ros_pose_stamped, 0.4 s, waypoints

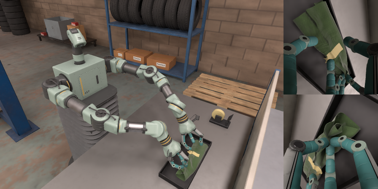R 793 -19 52, 64 10 -76, -77 3 -64, 1, tips 0 -12 143, 8 2 143, -5 1 145. L 785 122 77, 55 0 -84, 83 16 54, 57, tips 0 36 147, 32 -18 147, -31 -18 146. Base. Camera 990 -604 854, -52 66 -54, 79 61 -1
right_pose: {position: {x: 0.7929, y: -0.0187, z: 0.0518}, orientation: {x: -0.667, y: 0.661, z: -0.204, w: 0.277}}
right_gripper: {position: 0.0010}
right_thumb: {thumb_x: 0.0000, thumb_y: -0.0120, thumb_z: 0.1431}
right_index: {index_x: 0.0083, index_y: 0.0022, index_z: 0.1433}
right_middle: {middle_x: -0.0046, middle_y: 0.0015, middle_z: 0.1451}
left_pose: {position: {x: 0.7847, y: 0.1216, z: 0.0767}, orientation: {x: 0.622, y: 0.729, z: 0.186, w: 0.218}}
left_gripper: {position: 0.0565}
left_thumb: {thumb_x: 0.0000, thumb_y: 0.0359, thumb_z: 0.1467}
left_index: {index_x: 0.0318, index_y: -0.0180, index_z: 0.1471}
left_middle: {middle_x: -0.0314, middle_y: -0.0184, middle_z: 0.1464}
base: {forward: 0.0000, left: 0.0000, turn_left: 0.000}

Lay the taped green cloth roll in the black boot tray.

right_pose: {position: {x: 0.7919, y: -0.0186, z: 0.0468}, orientation: {x: -0.668, y: 0.662, z: -0.201, w: 0.275}}
right_gripper: {position: 0.0312}
right_thumb: {thumb_x: 0.0000, thumb_y: 0.0106, thumb_z: 0.1285}
right_index: {index_x: -0.0222, index_y: -0.0130, index_z: 0.1161}
right_middle: {middle_x: 0.0296, middle_y: -0.0170, middle_z: 0.1107}
left_pose: {position: {x: 0.7842, y: 0.1131, z: 0.0789}, orientation: {x: 0.604, y: 0.741, z: 0.187, w: 0.224}}
left_gripper: {position: 0.0567}
left_thumb: {thumb_x: 0.0000, thumb_y: 0.0357, thumb_z: 0.1467}
left_index: {index_x: 0.0317, index_y: -0.0180, index_z: 0.1472}
left_middle: {middle_x: -0.0314, middle_y: -0.0182, middle_z: 0.1465}
